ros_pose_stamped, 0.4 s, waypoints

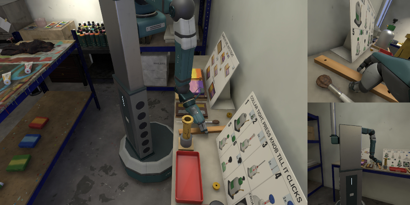R 62 -526 18, 31 -30 -90, -48 -87 12, 25, tips 16 19 124, 15 74 125, 6 44 74. Base. Camera -454 -963 735, 37 68 -64, 85 -52 -6
pose: {position: {x: 0.0621, y: -0.5263, z: 0.0183}, orientation: {x: 0.947, y: -0.233, z: 0.192, w: 0.111}}
gripper: {position: 0.0252}
thumb: {thumb_x: 0.0158, thumb_y: 0.0190, thumb_z: 0.1242}
index: {index_x: 0.0148, index_y: 0.0745, index_z: 0.1251}
middle: {middle_x: 0.0064, middle_y: 0.0439, middle_z: 0.0738}
base: {forward: 0.0000, left: 0.0000, turn_left: 0.000}

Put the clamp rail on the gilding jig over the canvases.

pose: {position: {x: 0.0616, y: -0.5259, z: 0.0176}, orientation: {x: 0.947, y: -0.232, z: 0.191, w: 0.112}}
gripper: {position: 0.0181}
thumb: {thumb_x: 0.0149, thumb_y: 0.0241, thumb_z: 0.1242}
index: {index_x: 0.0148, index_y: 0.0705, index_z: 0.1251}
middle: {middle_x: 0.0063, middle_y: 0.0439, middle_z: 0.0740}
